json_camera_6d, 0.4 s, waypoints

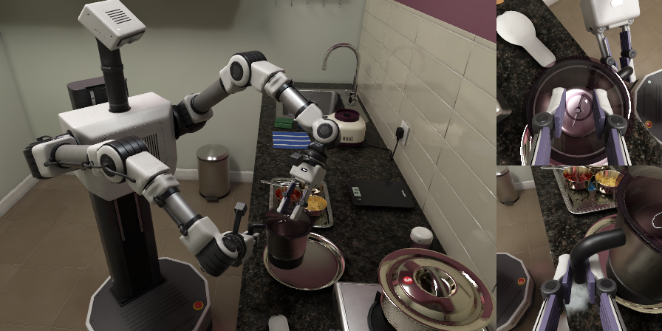R 7 193 983, 33 1 94, 94 13 -33, 14. L 104 116 932, -44 90 -3, -73 -35 59, 28. Camera 801, 0 -86 -50
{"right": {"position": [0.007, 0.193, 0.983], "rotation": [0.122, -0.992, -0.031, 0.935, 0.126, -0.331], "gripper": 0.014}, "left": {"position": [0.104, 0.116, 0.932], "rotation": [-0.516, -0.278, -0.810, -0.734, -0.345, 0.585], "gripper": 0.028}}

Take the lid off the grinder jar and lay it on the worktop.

{"right": {"position": [0.007, 0.193, 0.983], "rotation": [0.122, -0.992, -0.031, 0.935, 0.125, -0.331], "gripper": 0.000}, "left": {"position": [0.104, 0.110, 0.928], "rotation": [-0.513, -0.277, -0.813, -0.736, -0.345, 0.582], "gripper": 0.000}}
